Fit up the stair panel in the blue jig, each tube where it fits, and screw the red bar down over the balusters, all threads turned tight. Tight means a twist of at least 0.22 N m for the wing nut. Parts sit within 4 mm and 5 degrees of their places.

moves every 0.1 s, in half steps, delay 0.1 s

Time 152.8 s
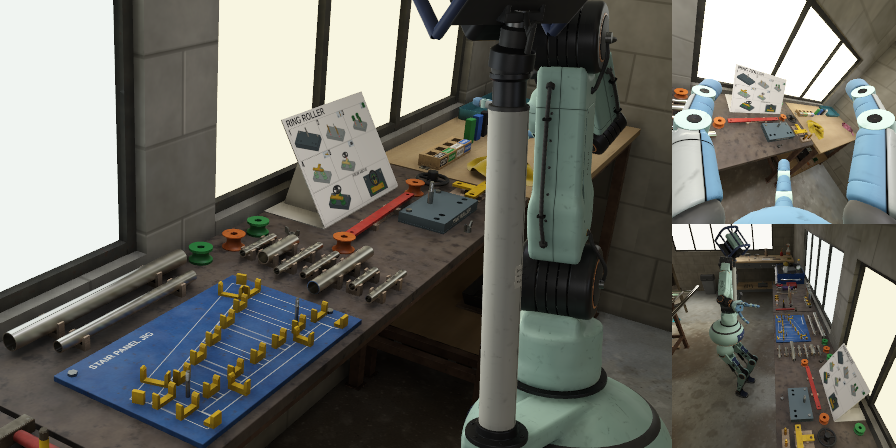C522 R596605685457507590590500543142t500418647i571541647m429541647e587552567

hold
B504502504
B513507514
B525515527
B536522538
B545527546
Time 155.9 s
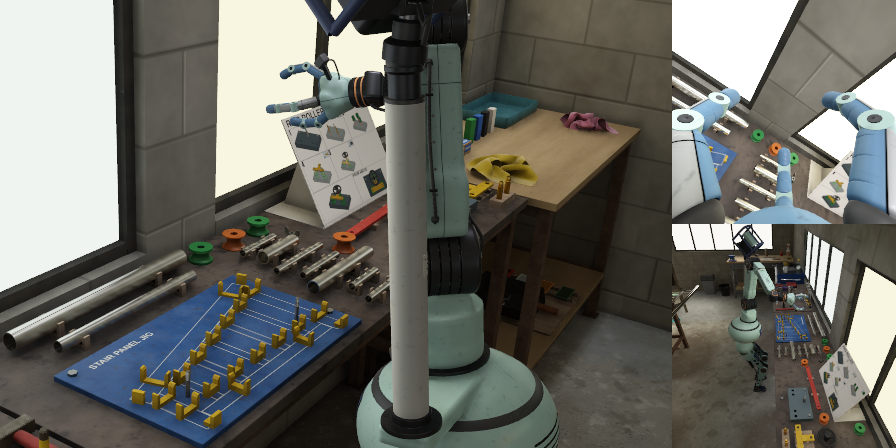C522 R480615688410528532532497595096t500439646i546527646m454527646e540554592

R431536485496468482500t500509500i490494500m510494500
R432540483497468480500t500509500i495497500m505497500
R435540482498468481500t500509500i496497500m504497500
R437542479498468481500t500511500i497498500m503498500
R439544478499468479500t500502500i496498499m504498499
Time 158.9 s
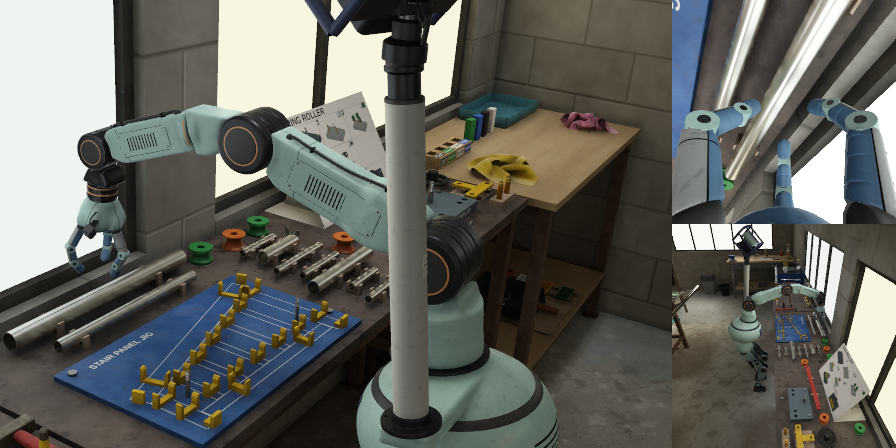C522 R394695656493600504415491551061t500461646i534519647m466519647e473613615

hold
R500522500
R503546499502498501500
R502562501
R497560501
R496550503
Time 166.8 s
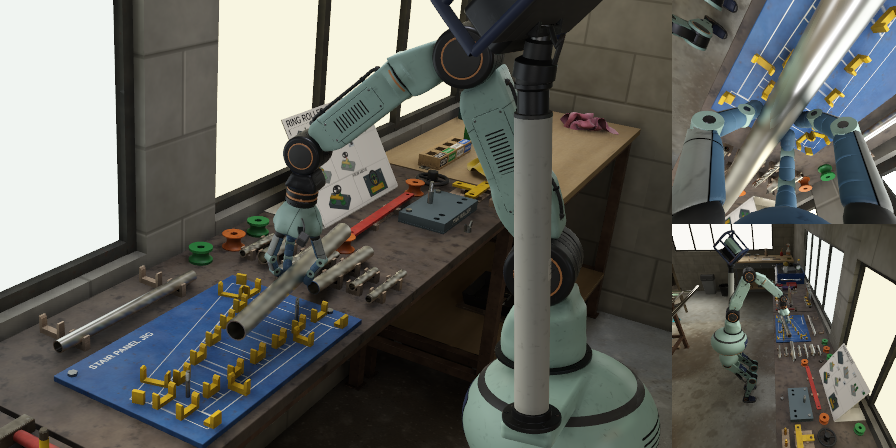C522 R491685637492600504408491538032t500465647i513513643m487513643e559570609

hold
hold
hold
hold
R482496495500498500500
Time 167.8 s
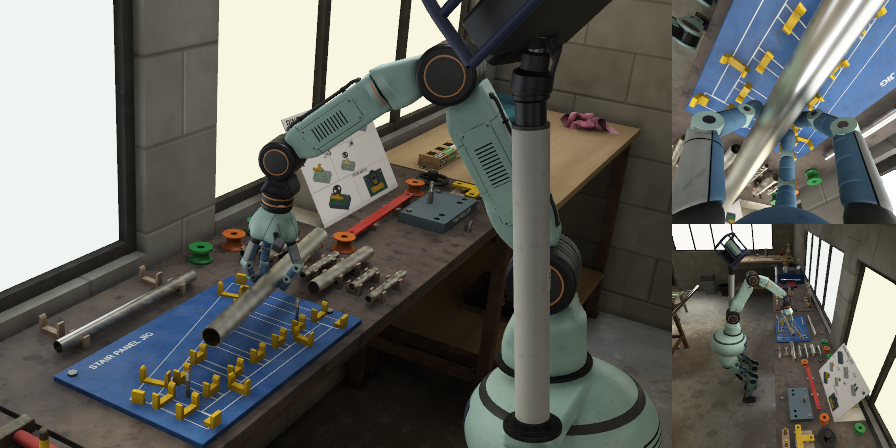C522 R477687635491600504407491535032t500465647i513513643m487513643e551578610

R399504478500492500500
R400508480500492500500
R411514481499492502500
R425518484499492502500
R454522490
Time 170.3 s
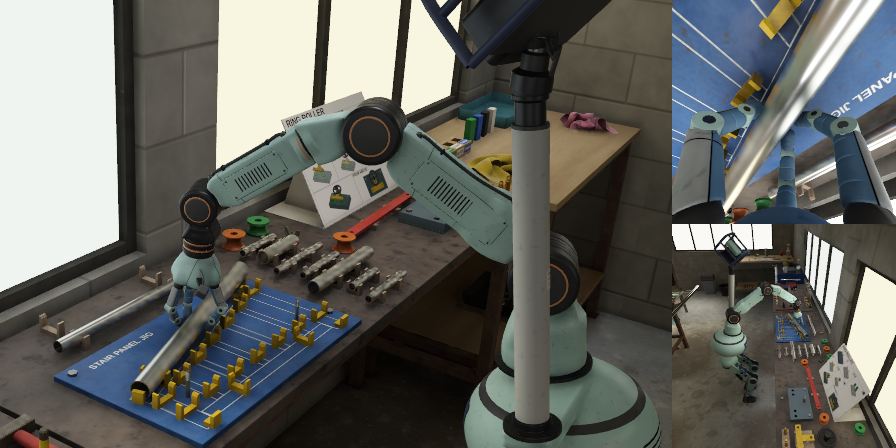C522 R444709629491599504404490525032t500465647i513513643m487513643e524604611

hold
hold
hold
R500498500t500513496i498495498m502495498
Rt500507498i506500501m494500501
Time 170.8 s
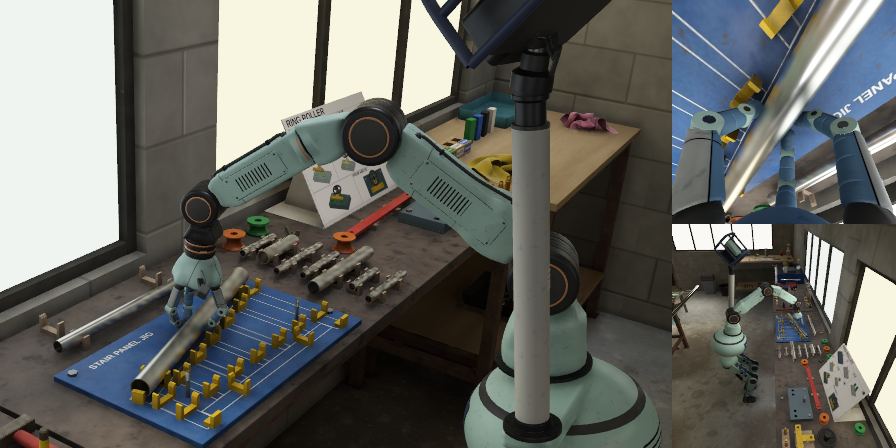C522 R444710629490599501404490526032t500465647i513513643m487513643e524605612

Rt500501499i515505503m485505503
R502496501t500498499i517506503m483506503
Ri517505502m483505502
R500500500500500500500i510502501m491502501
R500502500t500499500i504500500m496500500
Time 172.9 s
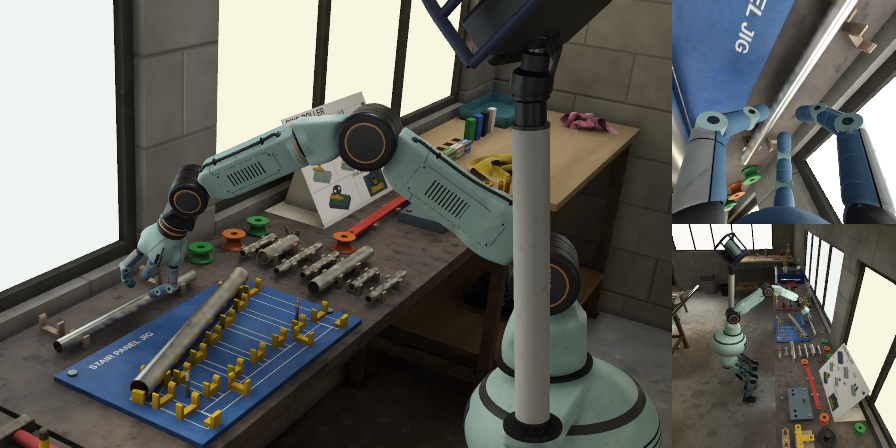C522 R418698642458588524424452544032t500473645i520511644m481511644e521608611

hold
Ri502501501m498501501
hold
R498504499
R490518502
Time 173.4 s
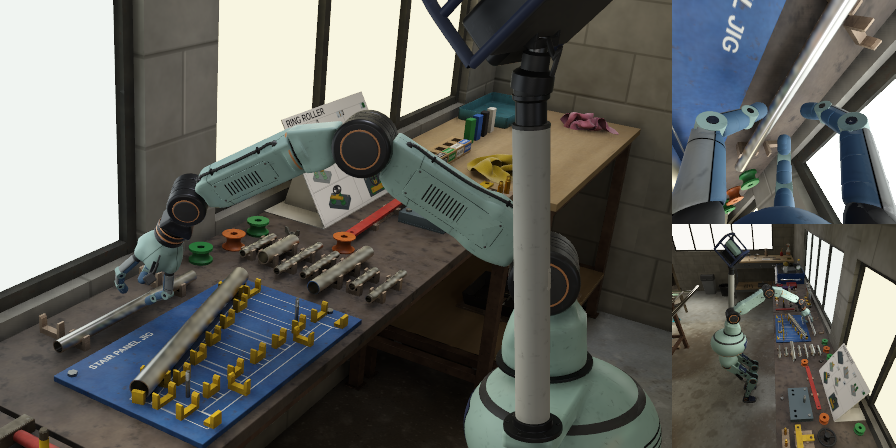C522 R416700643457587525425450544044t500470646i526515647m474515647e520610611

R481534506502502501500
R477544511
R476544512
R481534511
R487524507
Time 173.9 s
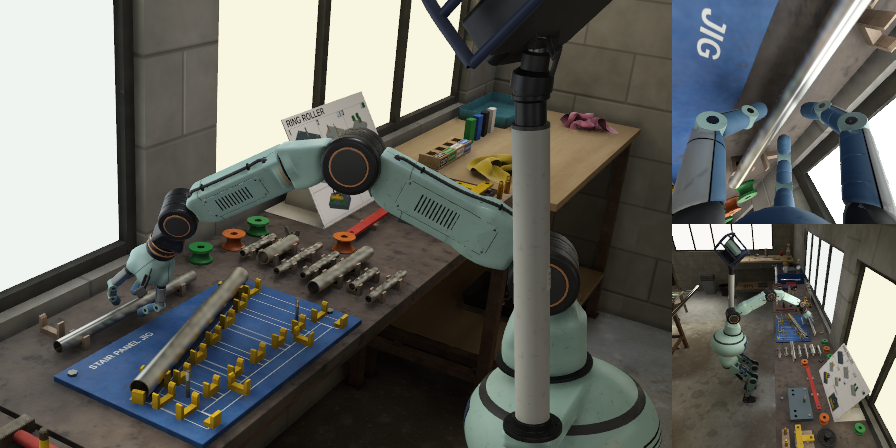C522 R411709645457586526426450544044t500470646i526515647m474515647e516620612

R494512504
R499504502
hold
hold
Rt500506500i495497500m505497500
Rt500512500i490494500m510494500
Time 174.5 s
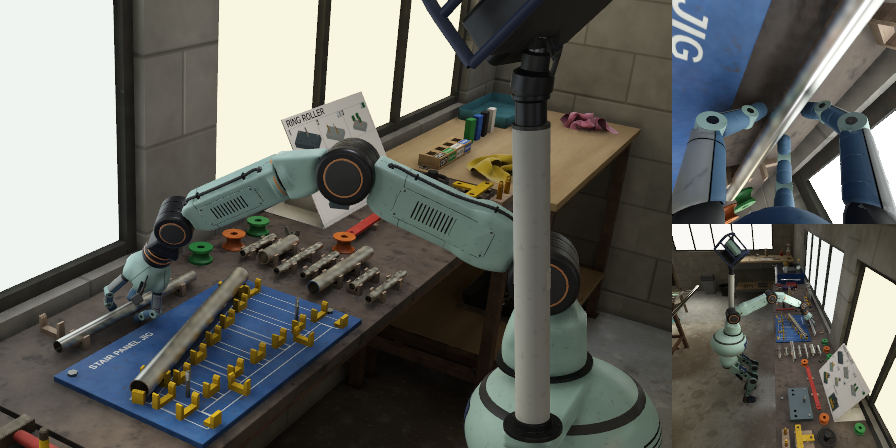C522 R410712646457586526426449544044t500470646i526515647m474515647e514624613

Rt500507500i495497500m505497500
Rt500503498i494496497m506496497
Rt500507496i490493494m510493494
Rt500512494i485490491m515490491
Ri489492494m512492494
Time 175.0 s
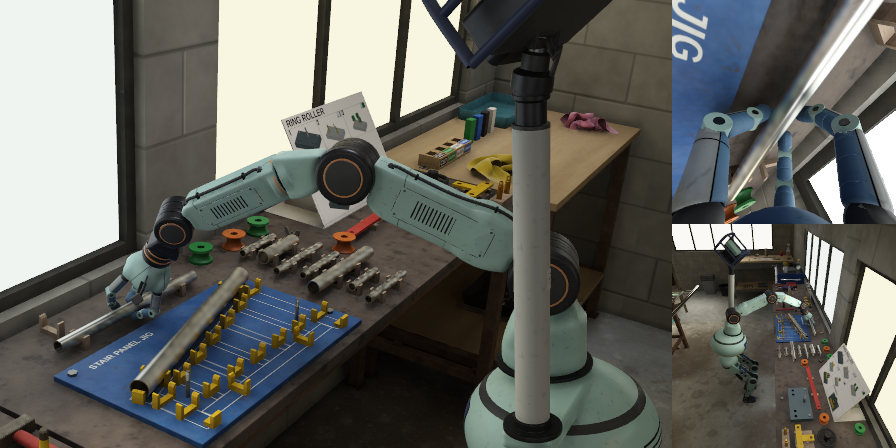C522 R410713646457586526426449544029t500475646i518512645m482512645e514624613

Rt500514495i491492495m510491495
Ri494492497m506491497
Ri495491497m504491497
Rt500514494
R501496498
R501478498
R501454498i496490496m504490496
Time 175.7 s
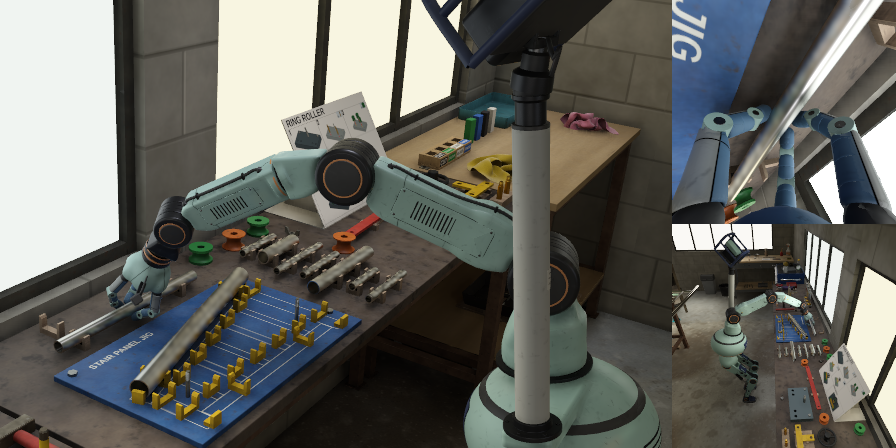C522 R410713646457586526426449544022t500475646i512511644m489511644e514624613

R513426493
R528408485t500514494i493493495m507492495
R553418471499500497500
R576440458
R590462452i495493497m506493496
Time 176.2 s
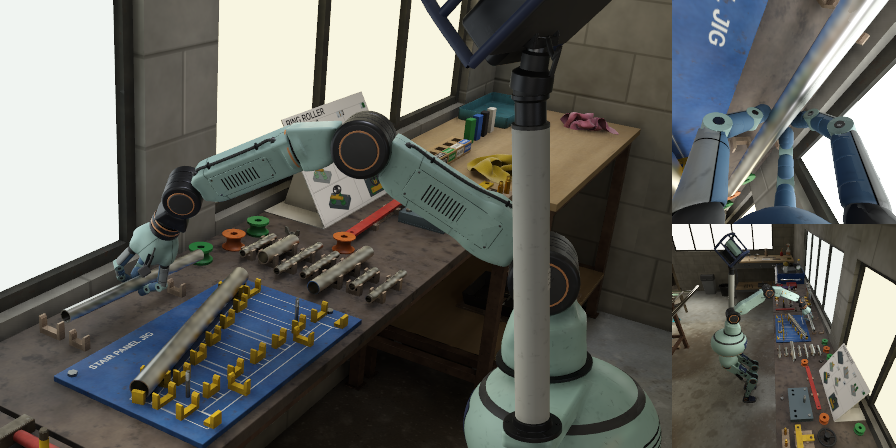C522 R416695642457586526426450544021t500475647i511510643m489510643e521608610

R595476450
R597488446499500497500
R599494447
R599498447497500496500i497492497
R597498446
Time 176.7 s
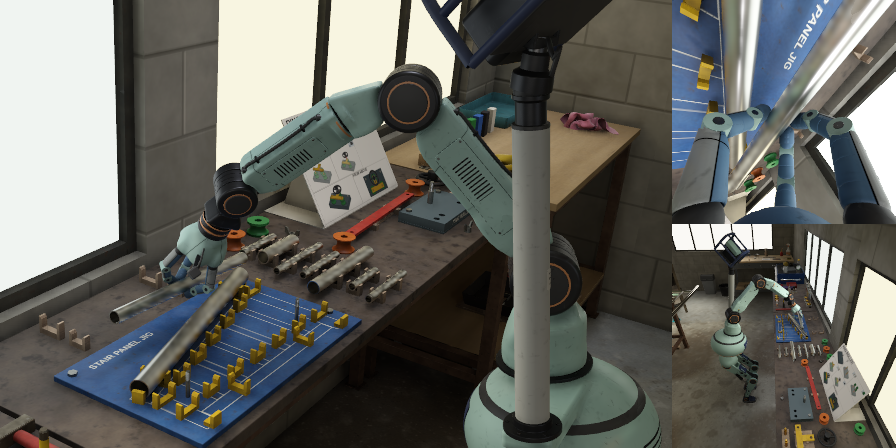C522 R441690629457587526425450544020t500475647i510510643m490510643e538586604

R599498447
R599498447499500497500m504492497
R597502446
R594506447
R588512451499500497500
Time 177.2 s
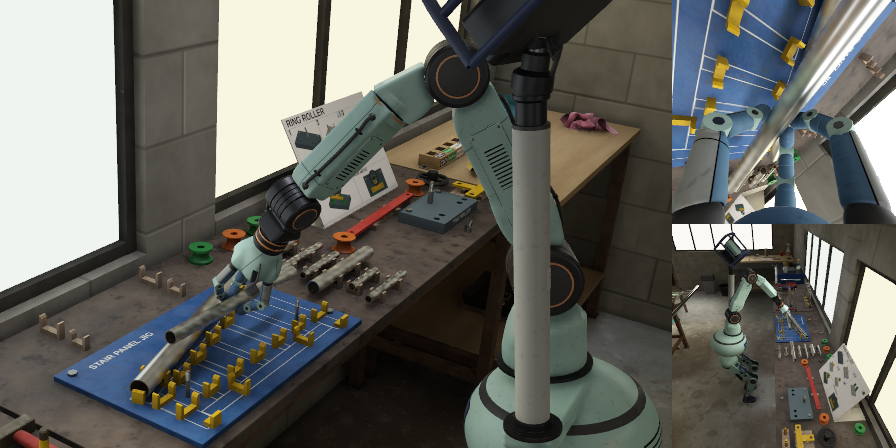C522 R468690614458587525425451544020t500474647i510510643m490510643e555574600

R575518460i498491497m503492496
R549528474
R525532486
R509522496
R503508499499500497500i495494496m505494496
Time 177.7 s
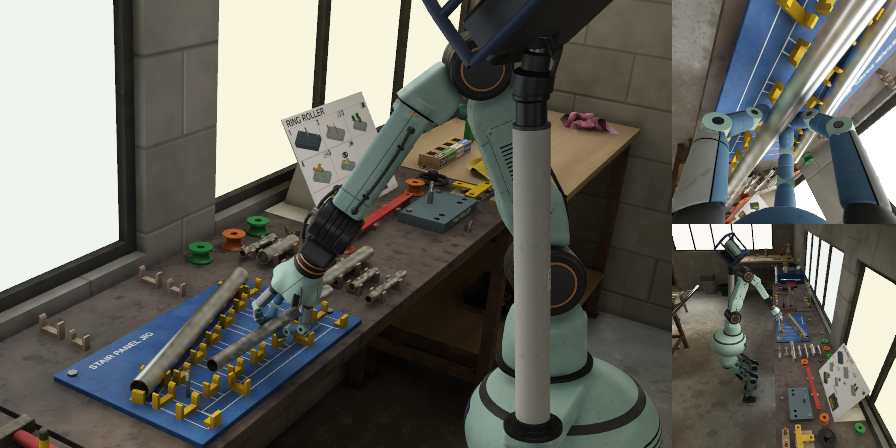C522 R484696605458588524425452545019t500474647i510509643m490509643e560571597

hold
hold
R498512499
R496526498503502499500
R496532498504502500500
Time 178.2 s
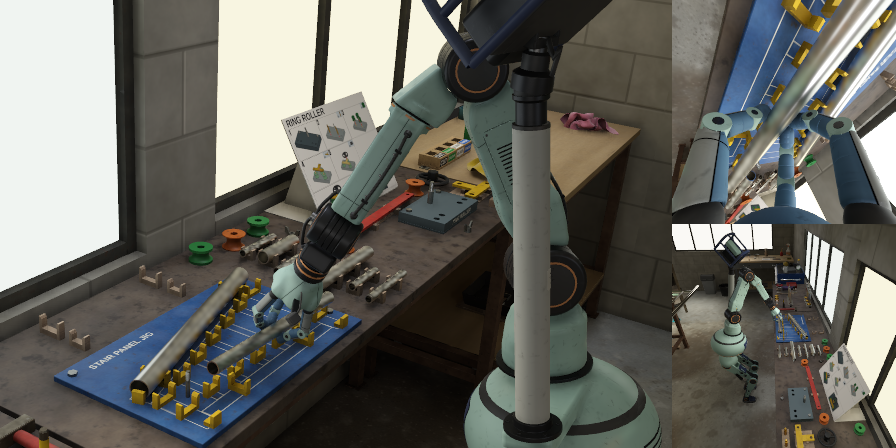C522 R484698605459588524424453545019t500474647i509510642m491509642e558572597

R498532499
R500534500i497493498m504493497
R502532501
R503528499
R501518498
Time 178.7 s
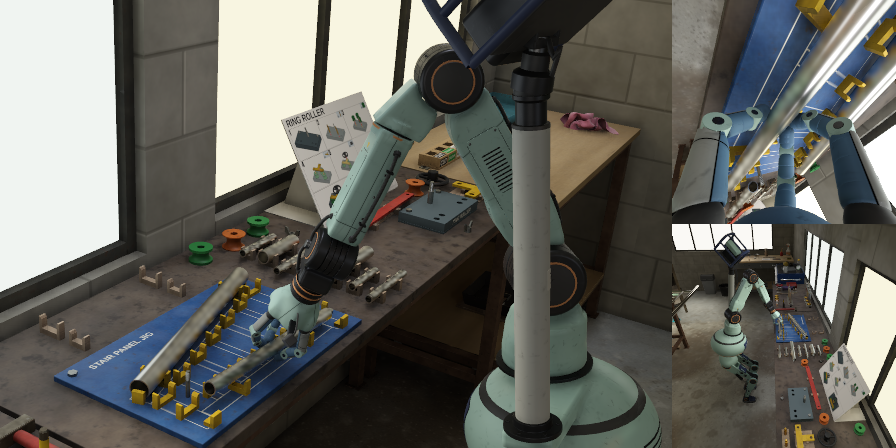C522 R483708605460588526424452545019t500474647i509510642m491509642e549577596

R503510499
hold
R502498501i497492496m503493497
hold
R500500500t500511496i497495497m502495498
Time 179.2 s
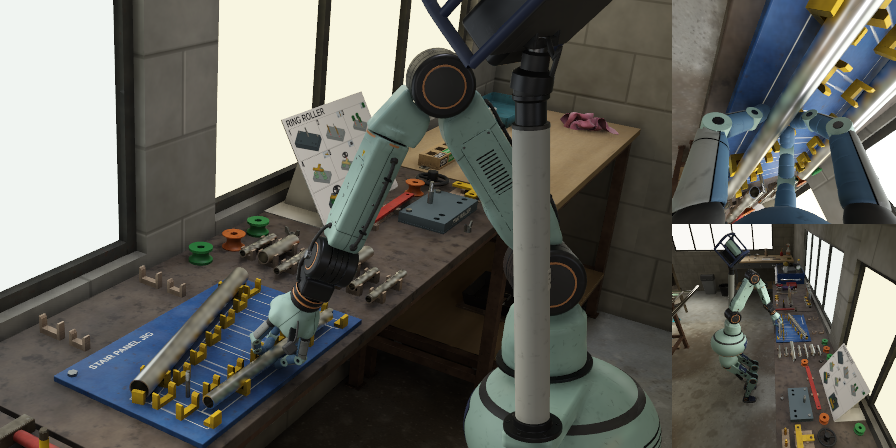C522 R484710605460588526424452544019t500474647i510509643m491509642e547578596

Rt500504499i499498500m501498500
Rt500499500i501501500m499501500
Rt500497500i503501501m497501500
Rt500495500i504502500m495502500
Rt500495499i512504502m487504502
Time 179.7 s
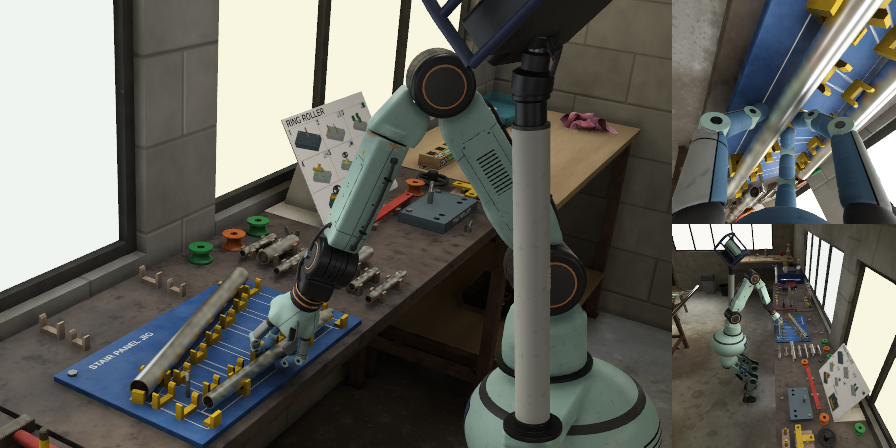C522 R483710605460588526424452544023t500471647i511511643m490511642e547578596

Rt500498500i513504503m483505504
Rm488503504
hold
Ri503500501m497501502
Rm499500500
hold
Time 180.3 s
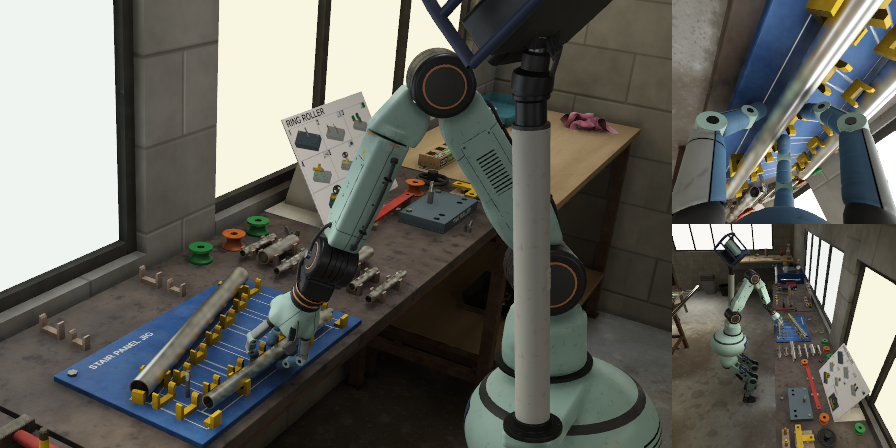C522 R484710605460588526424452545044t500469647i525515646m474515647e547578596

hold
R510478494t500502499i498499499m503499499
R519454489t500506498i493496497m508496497
R523430503t500511496i487493495m513492495
R523422525t500502501i500500501m500500501
R510434559t500501501i499500501m501500501
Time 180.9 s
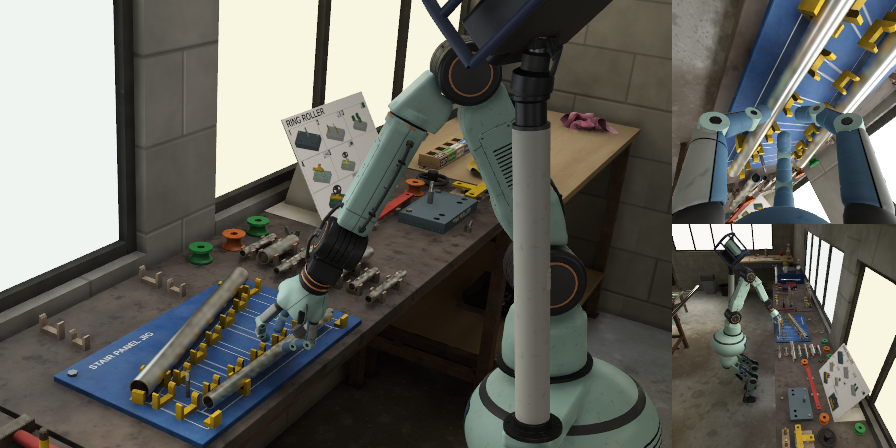C522 R488699605459588526424452544026t500477644i518510643m483510643e556573596

R493456588t500496502i506503503m494504503
R481476603t500498501
R477490603i503502501
R477496603500500500500
R477498598
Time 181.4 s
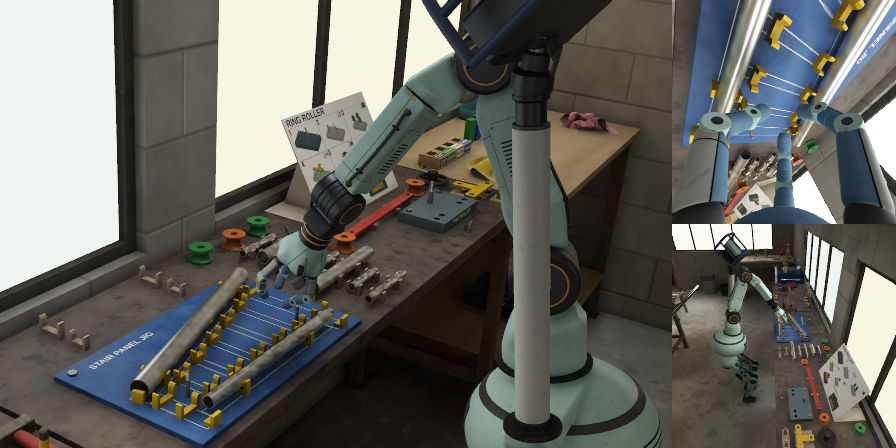C522 R485691629460588526424452545037t500473647i523513646m477513646e565569602

R480498588
R484498584
R494498578
R504500576500498500500
R514498574
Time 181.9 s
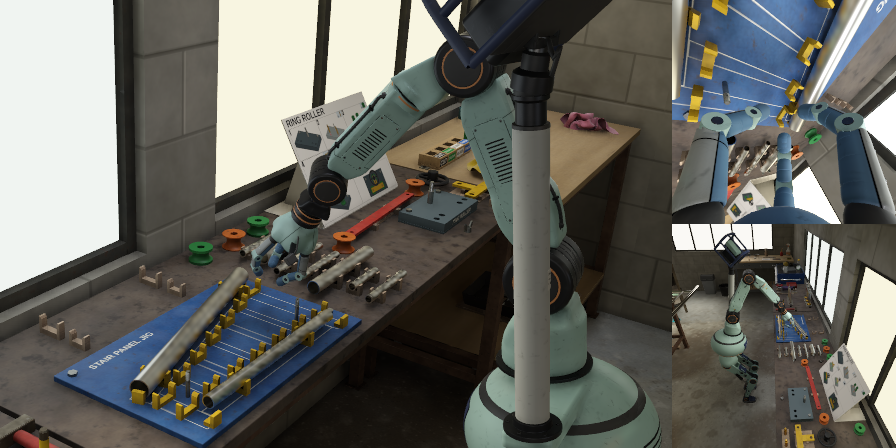C522 R481691652460588526424452545037t500473647i523513646m477513646e560573610

R523498573500500500500
R536500566
R549500559
R560500549
R571500541
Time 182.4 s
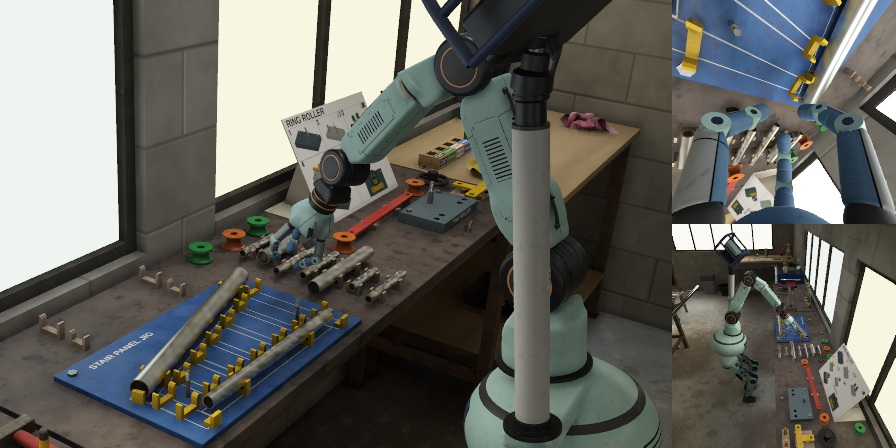C522 R490690670460588525424452545037t500473647i523513646m477513646e562574616

R581500535500500500500
R587500527
R600502524500498500500
R606502521
R606502521
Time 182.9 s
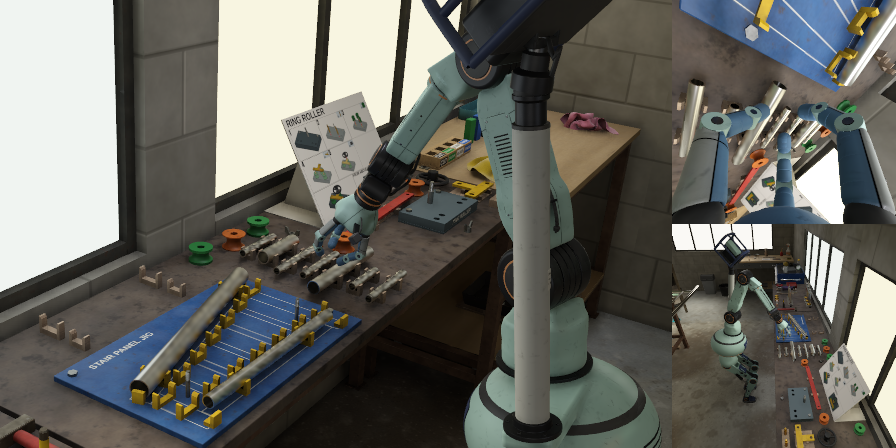C522 R514690678459588525424452545037t500473647i523513646m477513646e571570617

R606502521498500499500
R605508522
R604514524
R586526526
R565538527
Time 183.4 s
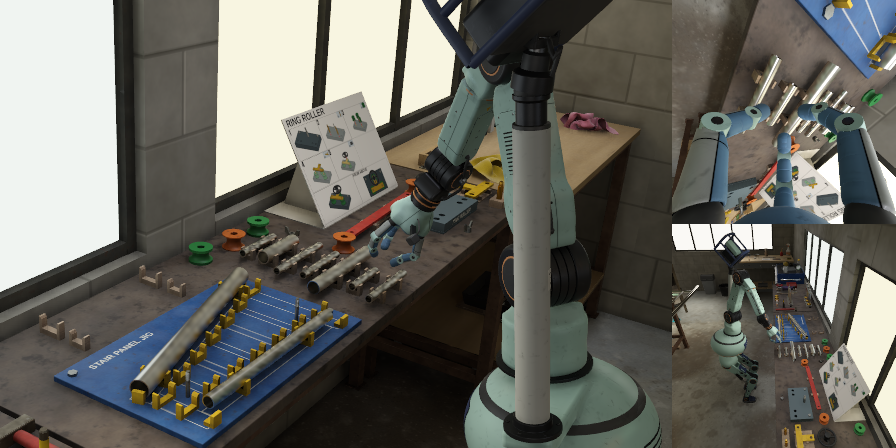C522 R543692684459588524424453545037t500473647i523513646m477513646e579568618

R530544520
R500542513
R490526506
hold
hold
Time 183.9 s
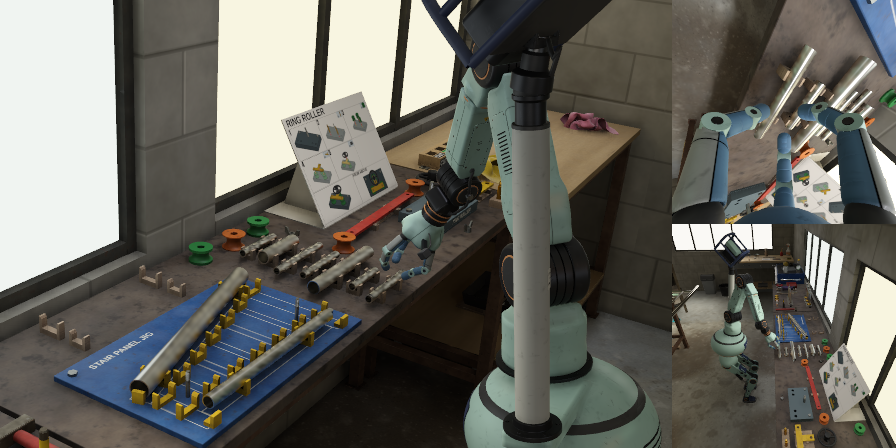C522 R548701688460588523424453545037t500473647i523513646m477513646e578573628

hold
R493518505502500501500
R487536509503500499500
R482546513503500499500
R480546512
